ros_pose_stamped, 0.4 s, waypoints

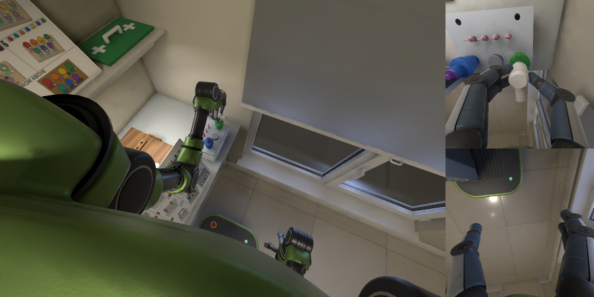R 153 -219 -6, 11 0 -99, 99 0 11, 126, tips 0 -75 146, 12 74 147, -12 74 147. L 604 290 200, 1 -1 -100, 99 -13 1, 21, tips 0 20 146, 12 -19 147, -12 -18 146. Base. Head 25 62. Camera 91 27 915, 42 20 -88, 42 -91 0
right_pose: {position: {x: 0.1526, y: -0.2194, z: -0.0065}, orientation: {x: 0.705, y: 0.708, z: 0.038, w: 0.038}}
right_gripper: {position: 0.1261}
right_thumb: {thumb_x: 0.0000, thumb_y: -0.0749, thumb_z: 0.1456}
right_index: {index_x: 0.0115, index_y: 0.0737, index_z: 0.1467}
right_middle: {middle_x: -0.0115, middle_y: 0.0737, middle_z: 0.1467}
left_pose: {position: {x: 0.6039, y: 0.2897, z: 0.1998}, orientation: {x: 0.750, y: 0.661, z: -0.002, w: 0.006}}
left_gripper: {position: 0.0214}
left_thumb: {thumb_x: 0.0000, thumb_y: 0.0199, thumb_z: 0.1455}
left_index: {index_x: 0.0115, index_y: -0.0190, index_z: 0.1472}
left_middle: {middle_x: -0.0115, middle_y: -0.0182, middle_z: 0.1463}
base: {forward: 0.0000, left: 0.0000, turn_left: 0.000}
head: {pan: 0.436, tilt: 1.082}

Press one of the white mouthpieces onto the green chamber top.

right_pose: {position: {x: 0.1523, y: -0.2194, z: -0.0065}, orientation: {x: 0.705, y: 0.708, z: 0.037, w: 0.038}}
right_index: {index_x: 0.0115, index_y: 0.0736, index_z: 0.1468}
right_middle: {middle_x: -0.0115, middle_y: 0.0736, middle_z: 0.1468}
left_pose: {position: {x: 0.6039, y: 0.2903, z: 0.1919}, orientation: {x: 0.750, y: 0.661, z: -0.002, w: 0.006}}
left_gripper: {position: 0.0057}
left_thumb: {thumb_x: 0.0000, thumb_y: -0.0026, thumb_z: 0.1358}
left_index: {index_x: 0.0115, index_y: 0.0002, index_z: 0.1392}
left_middle: {middle_x: -0.0115, middle_y: 0.0004, middle_z: 0.1384}
head: {pan: 0.437, tilt: 1.082}
